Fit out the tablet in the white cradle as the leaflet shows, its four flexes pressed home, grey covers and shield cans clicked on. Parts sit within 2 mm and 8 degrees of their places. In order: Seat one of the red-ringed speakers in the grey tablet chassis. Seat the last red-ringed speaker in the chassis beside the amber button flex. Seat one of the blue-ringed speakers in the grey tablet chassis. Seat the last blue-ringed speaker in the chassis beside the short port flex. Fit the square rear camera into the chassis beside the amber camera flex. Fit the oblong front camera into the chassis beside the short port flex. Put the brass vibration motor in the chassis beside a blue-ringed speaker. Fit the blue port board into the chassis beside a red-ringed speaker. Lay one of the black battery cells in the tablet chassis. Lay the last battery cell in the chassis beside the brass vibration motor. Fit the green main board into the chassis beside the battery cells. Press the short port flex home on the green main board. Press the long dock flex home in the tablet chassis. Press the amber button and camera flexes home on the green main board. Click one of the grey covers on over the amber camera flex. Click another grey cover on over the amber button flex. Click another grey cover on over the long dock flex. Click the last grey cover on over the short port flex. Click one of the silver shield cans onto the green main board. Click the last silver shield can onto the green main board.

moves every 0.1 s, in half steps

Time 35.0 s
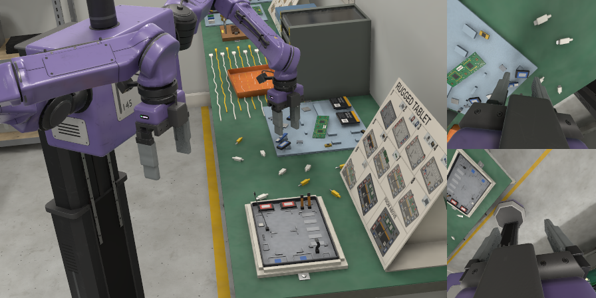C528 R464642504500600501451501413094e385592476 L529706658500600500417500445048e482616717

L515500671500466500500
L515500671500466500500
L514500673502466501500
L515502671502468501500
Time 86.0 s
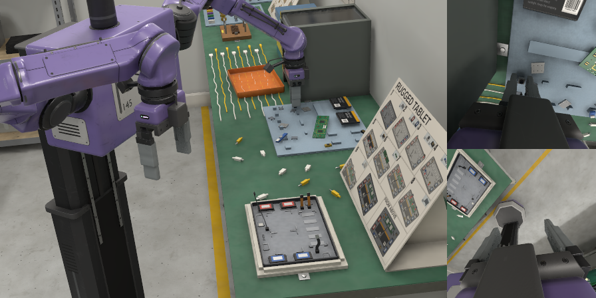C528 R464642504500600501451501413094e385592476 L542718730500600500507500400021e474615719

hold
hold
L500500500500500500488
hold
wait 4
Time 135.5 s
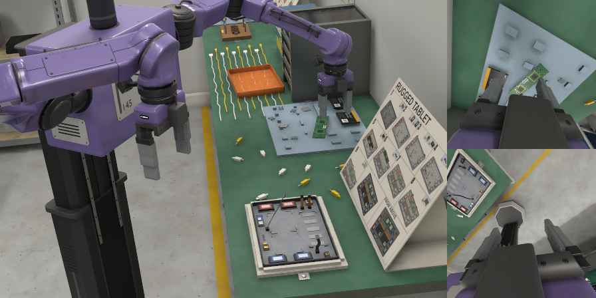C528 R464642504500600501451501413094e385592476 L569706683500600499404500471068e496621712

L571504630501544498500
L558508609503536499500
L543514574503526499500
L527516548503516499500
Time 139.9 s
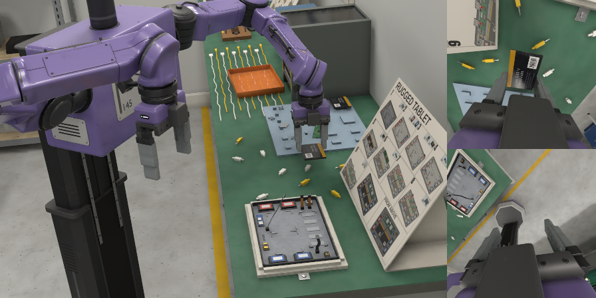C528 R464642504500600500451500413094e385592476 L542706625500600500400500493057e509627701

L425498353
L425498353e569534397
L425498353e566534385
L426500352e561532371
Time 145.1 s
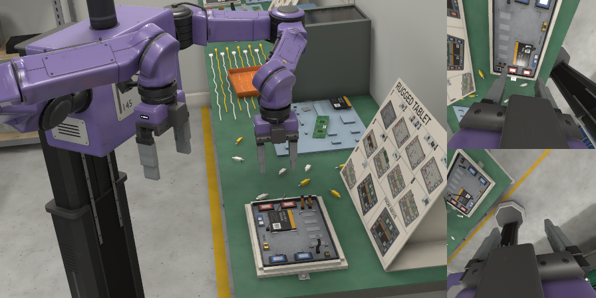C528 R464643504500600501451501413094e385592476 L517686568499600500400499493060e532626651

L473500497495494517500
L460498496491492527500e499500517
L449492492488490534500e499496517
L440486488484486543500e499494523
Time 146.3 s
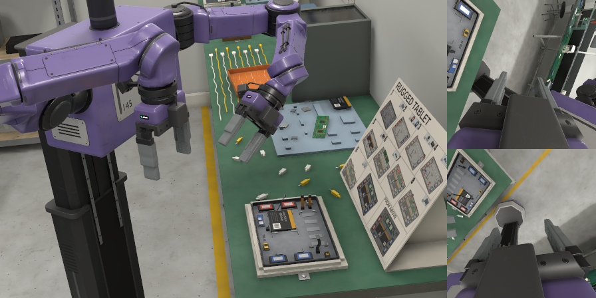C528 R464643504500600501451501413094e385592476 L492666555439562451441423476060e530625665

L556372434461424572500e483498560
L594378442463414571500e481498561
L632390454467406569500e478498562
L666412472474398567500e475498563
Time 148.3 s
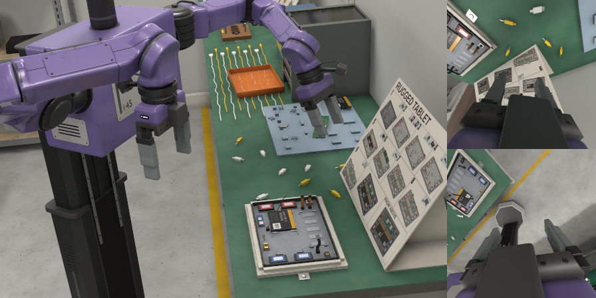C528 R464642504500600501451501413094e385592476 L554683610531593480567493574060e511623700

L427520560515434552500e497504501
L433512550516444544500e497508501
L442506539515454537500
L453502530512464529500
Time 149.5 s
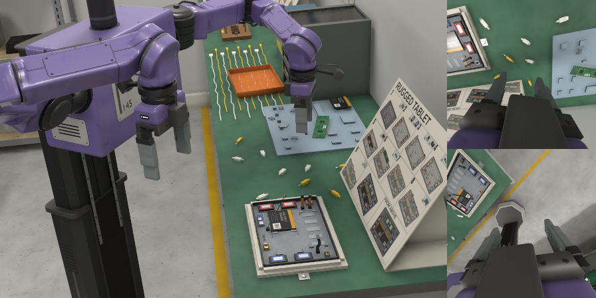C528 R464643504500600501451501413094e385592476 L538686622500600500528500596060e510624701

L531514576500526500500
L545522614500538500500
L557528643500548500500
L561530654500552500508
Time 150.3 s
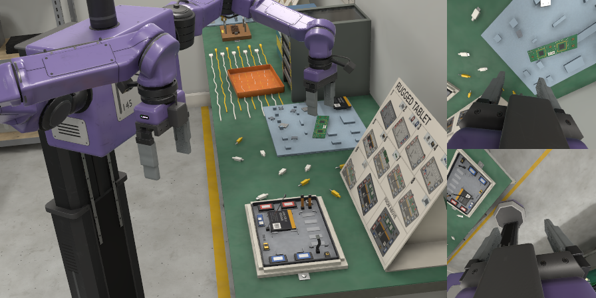C528 R464642504500600501451501413094e385592476 L556694666500600500572500569068e491620714

L560528656500554500500
L562530656501554498500
L563528655501552498500
L560530656501552498500
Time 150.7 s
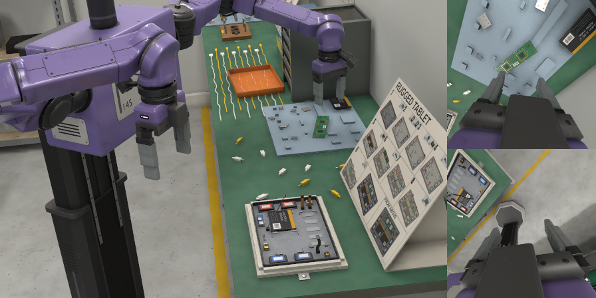C528 R464643504500600501451501413094e385592476 L566699692500600499589501545068e489619715

L562530656501554498500
L561532654501554498500
L557532639503548499500
L547532615503540499500
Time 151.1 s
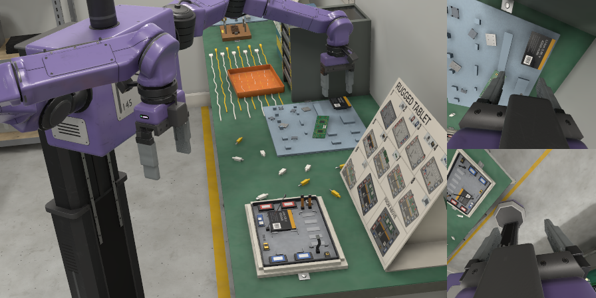C528 R464642504500600501451501413094e385592476 L575705717499600499598501518068e495621712

L534532579503528499500
L521528548501518498500
L512520522
L504512510
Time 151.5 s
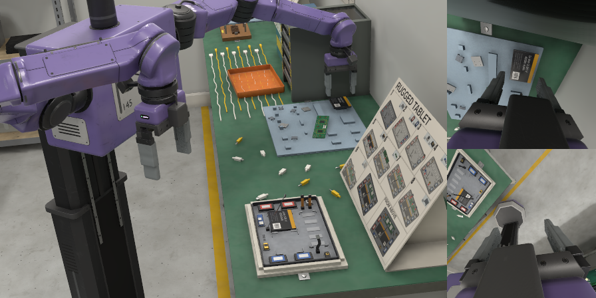C528 R464642504500600501451501413094e385592476 L578709725500600499600500508068e502624707

hold
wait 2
L501500498
hold
hold
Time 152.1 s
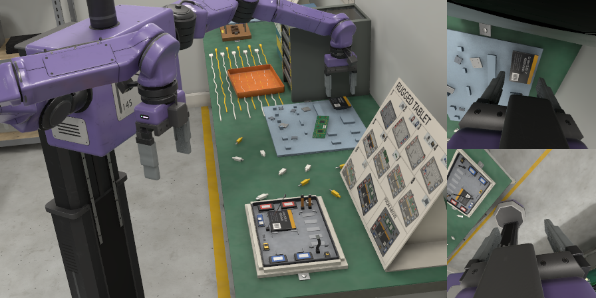C528 R464643504500600501451501413094e385592476 L579710725500600500600500507068e502625707

L501516503500500500497
L500530504
L500542504
L500542504
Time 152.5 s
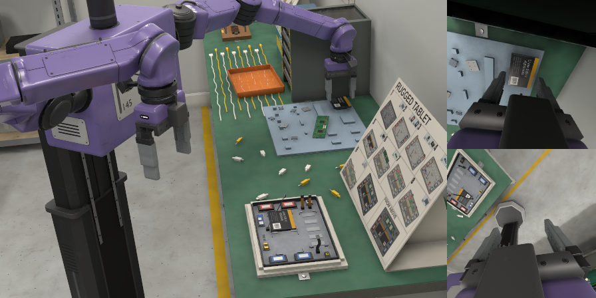C528 R464642504500600501451501413094e385592476 L579713726500600500600500507065e504626706

L501534503
L499526502
hold
hold
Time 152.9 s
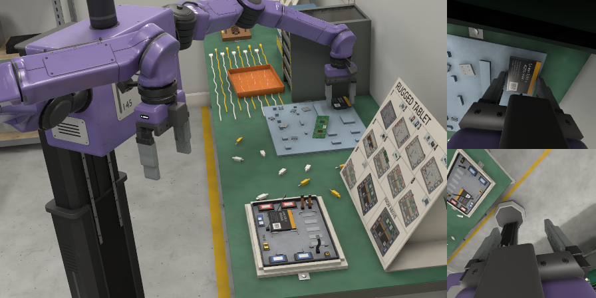C528 R464642504500600501451501413094e385592476 L579719726500600500600500507065e506628704

hold
hold
L500500500500500500488
hold
hold
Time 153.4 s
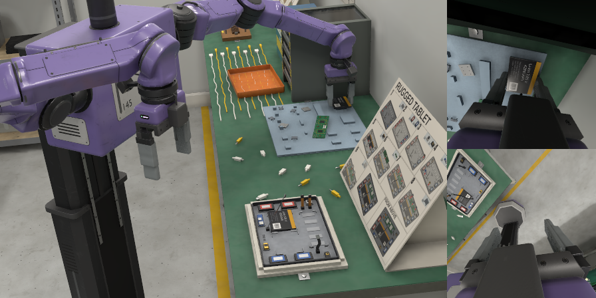C528 R464642504500600501451501413094e385592476 L579719726500600500600500507057e506628704

hold
hold
L500500500500500500495
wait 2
L500482500
L500460500
L499418493
L494384482
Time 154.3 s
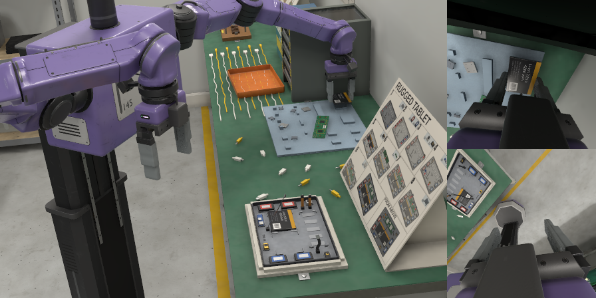C528 R464643504500600500451500413094e385592476 L579713726500600500600500507057e504626706

L487372464
L479378441
Re500502500 L471402414e446476531
L464426389
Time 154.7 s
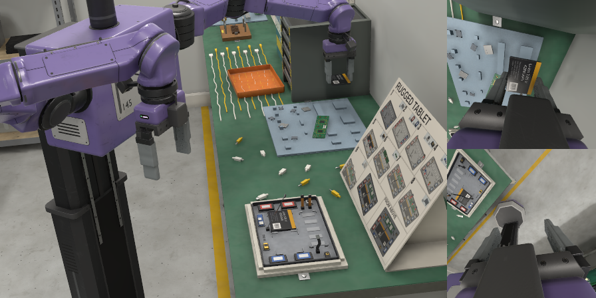C528 R464642504500600500451500413094e385592476 L576694718501600500600499507057e494621712

L454454366
L449476348
L446492340
L445498336
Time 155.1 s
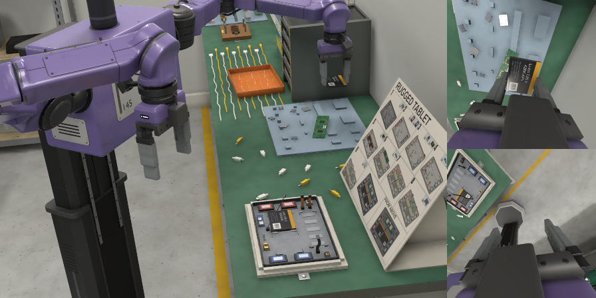C528 R464642504500600500451500413094e385592476 L569688695501600500600499507057e488619715

L445500336
L445502336
L445502338
L443500337
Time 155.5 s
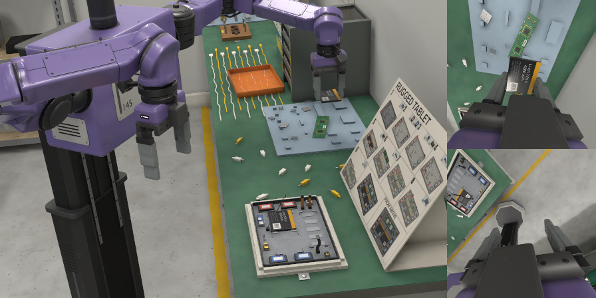C528 R464642504500600500451500413094e385592476 L561688668500600500600500507057e491620714

L445500338
L445500338
L446500339
L444500340
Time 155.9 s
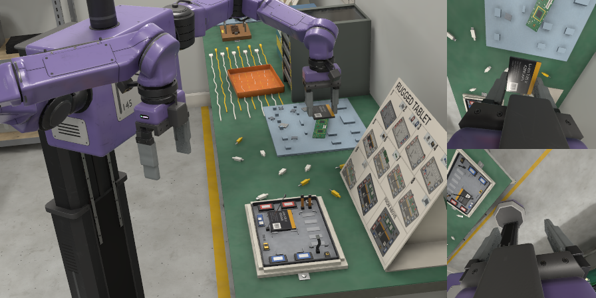C528 R464642504500600500451500413094e385592476 L553688645500600500600500507057e501622708

Re502500501 L444500340e584522425
L446498340e585528412
L444500340
L446500339
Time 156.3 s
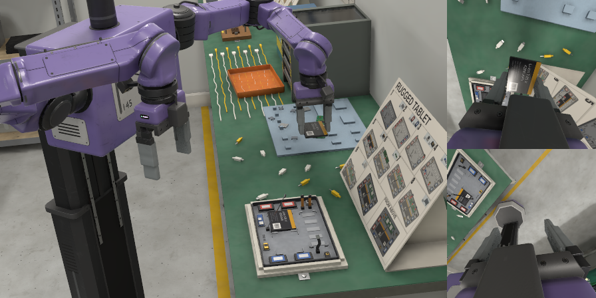C528 R464642504500600500451500413094e385592476 L543688616500600500600500507057e516625694

L446500339
L446498339
L446498340
L446498340e541522350
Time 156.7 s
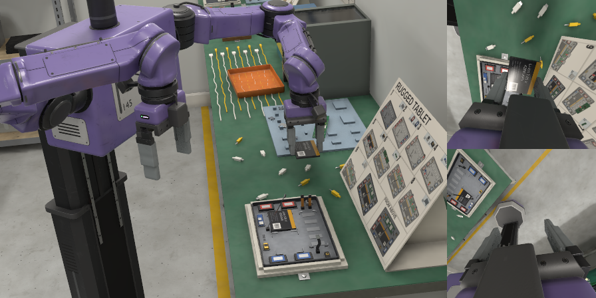C528 R464643504500600500451500413094e385592476 L536688592500600500600500508057e528629673

L446500340
L446500339
L445502338
L446504339
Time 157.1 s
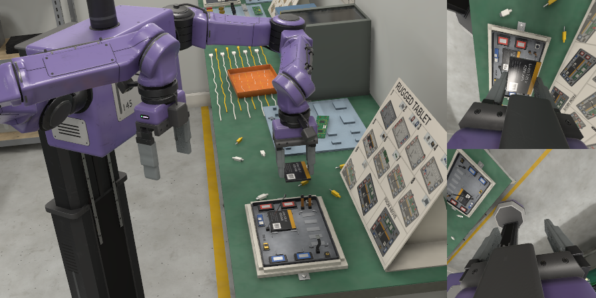C528 R464642504500600500451500413094e385592476 L526688563500600501600500508057e531631646

L451514354
L461528377
L476562423
L491596466e475556466
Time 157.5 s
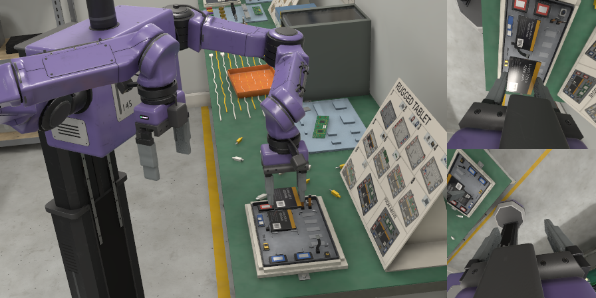C528 R464643504500600500451500413094e385592476 L520691543500600501600500507057e527633625

L500616494e480568491
L505618504
L504596506
L503570503
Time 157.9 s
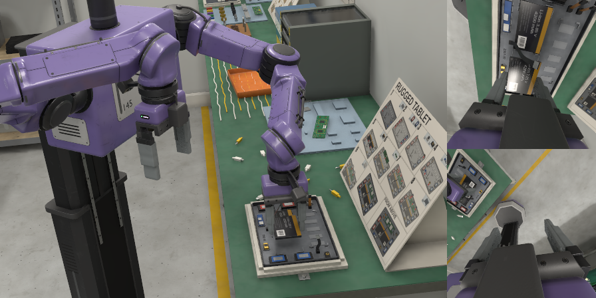C528 R464643504500600500451500413094e385592476 L519711541500600500600500507057e524644623

L501542503
L501522503
hold
hold
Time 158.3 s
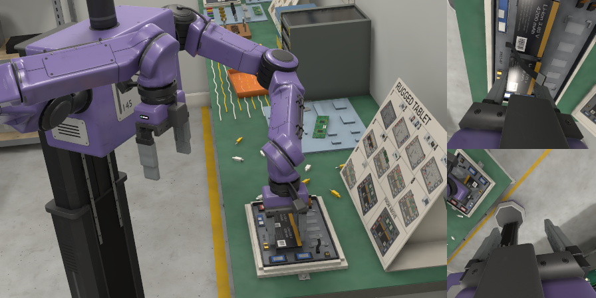C528 R464643504500600501451501413094e385592476 L519716541500600500600500507057e523646624

hold
hold
hold
L502506501
L502510501
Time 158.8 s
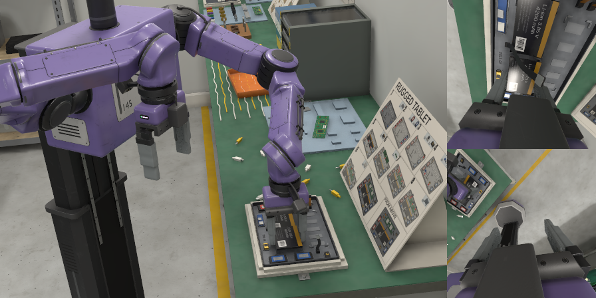C528 R464643504500600501451501413094e385592476 L519716541500600500600500507057e523646624

L502514501
L500514500
L500512500
L500510500
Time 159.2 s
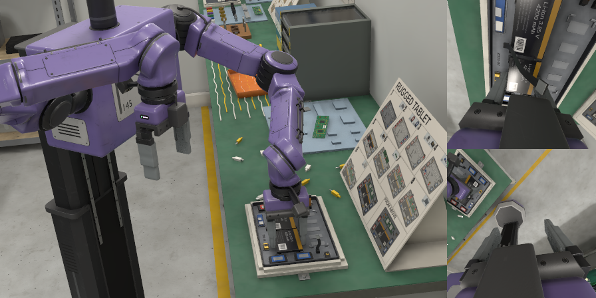C528 R464643504500600501451501413094e385592476 L520719541500600500600500507057e522647623

hold
hold
hold
L500502500500500500510
L500502500500500500503
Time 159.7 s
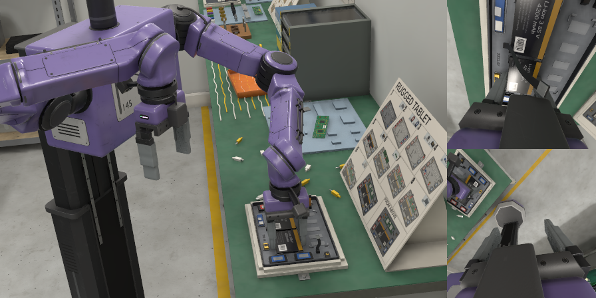C528 R464643504500600501451501413094e385592476 L520719541500600500600500507057e522648623

L500492500
L500474500
L501440498
L500402500
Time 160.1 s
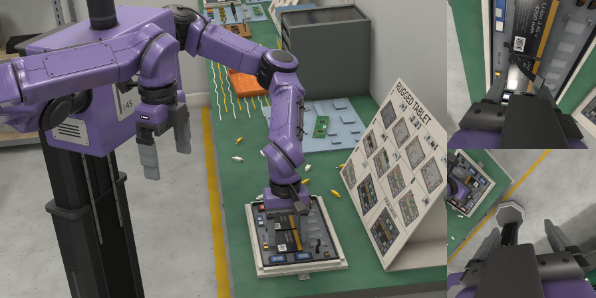C528 R464643504500600501451501413094e385592476 L520716541500600500600500507060e523646623

L502376510
L507374529502502501500
L516390561502504501488e532446559
L526412593502506501500
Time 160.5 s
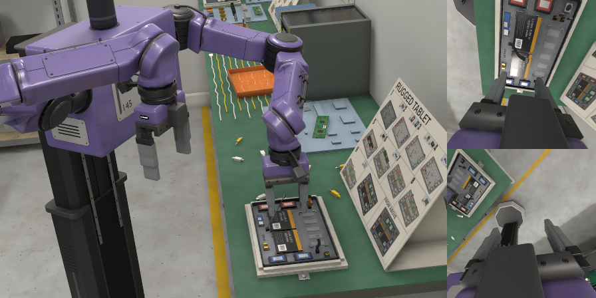C528 R464643504500600501451501413094e385592476 L520699543500600500600500507060e528636628

L534438625502508501500
L540462647504508502500
L543482661504510502500
L543494666504510500500
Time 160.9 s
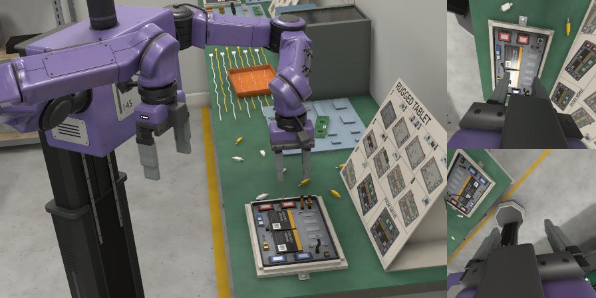C528 R464643504500600501451501413094e385592476 L527688566500600500600500502048e531630650

L543500666504510500500e478486660
L543502666504510502500
L543502666506510502500
L543502666506510502500
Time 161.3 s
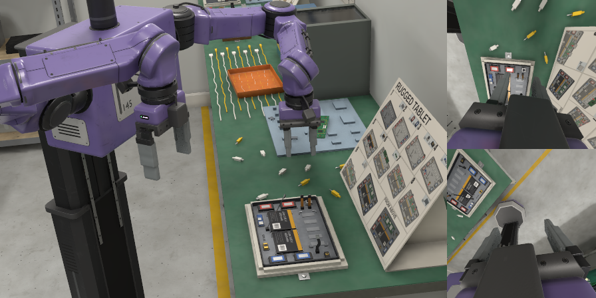C528 R464643504500600501451501413094e385592476 L534688593500600501600500496048e527628676

L543500666504510502500
L543500666504510502500
L543500666504510500500
L543500666504510500500
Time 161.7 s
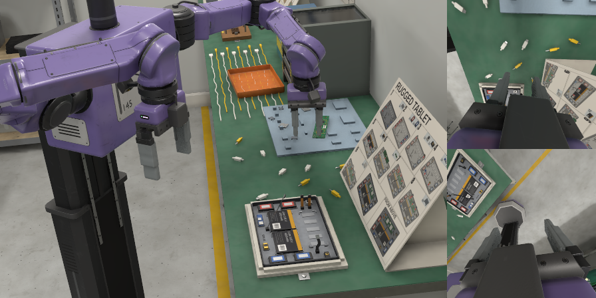C528 R464643504500600501451501413094e385592476 L541688619500600503600500491048e514624697

L543502666504510500500
L543502666504508502500
L544500668504508502500
L544500668504510502500e413484552
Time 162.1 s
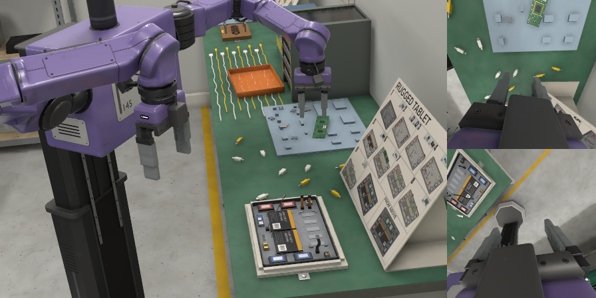C528 R464642504500600501451501413094e385592476 L547688643500600504599500486048e498622710

Re500494500 L545504666504510502500e425482540
L543514661504510500500
L538534648504508500500
L533556629503508499500
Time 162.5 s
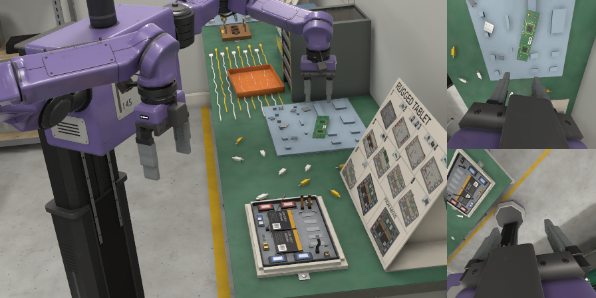C528 R464643504500600501451501413094e385592476 L554690672500600505598501480048e487619716

L525578601
L517594572
L510592543
L503576523
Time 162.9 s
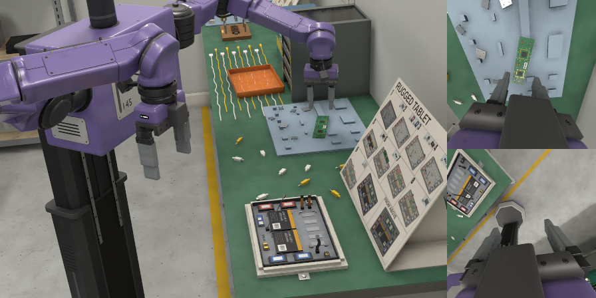C528 R464642504500600501451501413094e385592476 L558704686500600505597501478048e486620716

L500550511
L498528504
hold
L500506500
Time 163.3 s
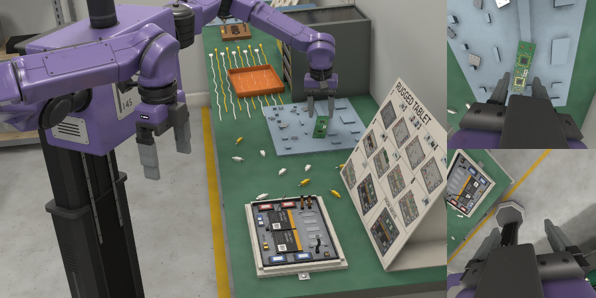C528 R464642504500600501451501413094e385592476 L558710687500600506597501478048e488621715

hold
hold
L500500500
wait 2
L499514502500502500497
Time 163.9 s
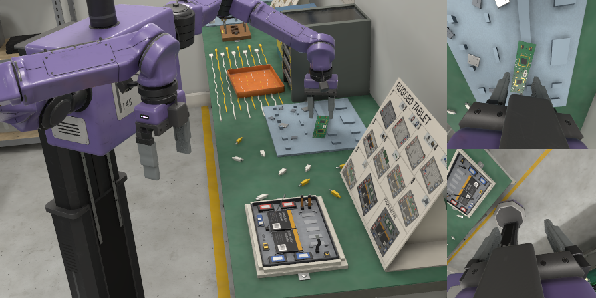C528 R464643504500600501451501413094e385592476 L558711687500600506597501478048e488621715

L500530504498502499500
L500542506
L500544504497500497500
L500536504499500497500
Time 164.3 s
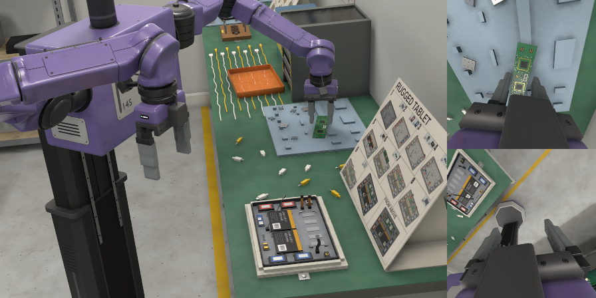C528 R464643504500600501451501413094e385592476 L558715688500600505597501477045e490622715

L499526502
hold
L500508500
hold
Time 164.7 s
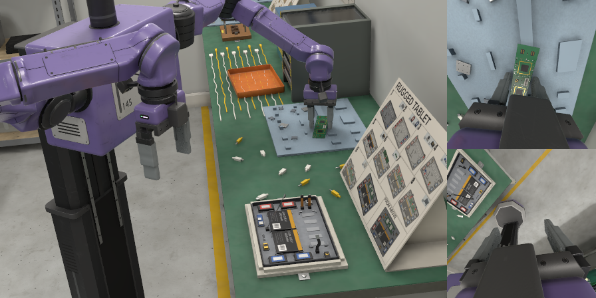C528 R464642504500600501451501413094e385592476 L558720688501600505597500477045e491622714

hold
hold
L500498500500500500488
hold
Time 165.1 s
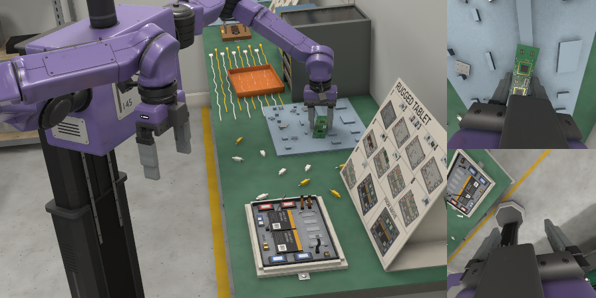C528 R464642504500600501451501413094e385592476 L558720688501600505597500477037e491622714

hold
hold
L500500500500500500496
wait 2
L499478502
L500456500
